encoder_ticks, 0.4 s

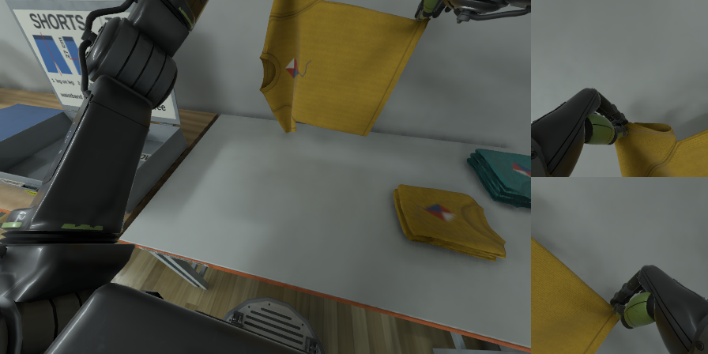R joints 133 26 -120 75 -132 47 -99, 713 -173 418, 74 -8 -67, 66 -7 75, 0, tips 15 41 122, 21 48 125, 6 48 126, -12 47 122, -27 49 110. L joints 113 14 -63 45 45 -50 30, 741 127 508, 75 -8 -66, -66 5 -75, 0, tips 15 -39 126, 22 -52 126, 6 -49 127, -12 -47 122, -27 -49 110. Torso joints 292. Base. Camera 100 21 460, 65 18 -73, 27 -96 0
3562,2338,686,2898,548,2581,920,0,15,41,122,21,48,125,6,48,126,-12,47,122,-27,49,110,3334,2209,1328,2566,2564,1476,2394,0,15,-39,126,22,-52,126,6,-49,127,-12,-47,122,-27,-49,110,292,0,0,2048

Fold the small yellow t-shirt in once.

3491,2334,697,2799,481,2452,925,0,20,66,109,19,29,116,5,38,120,-12,48,122,-28,50,110,3321,2173,1300,2535,2463,1509,2483,0,20,-78,106,19,-31,117,5,-38,120,-12,-48,122,-27,-50,110,292,0,0,2048
